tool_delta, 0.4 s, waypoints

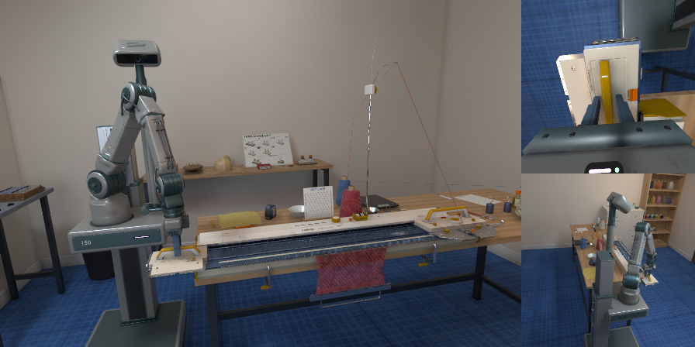R -292 439 919, 1 100 0, -18 0 98, 29. Base. Camera 528, -1 20 98, 100 4 0

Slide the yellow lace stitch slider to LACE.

R499500491500500500501 B500500500
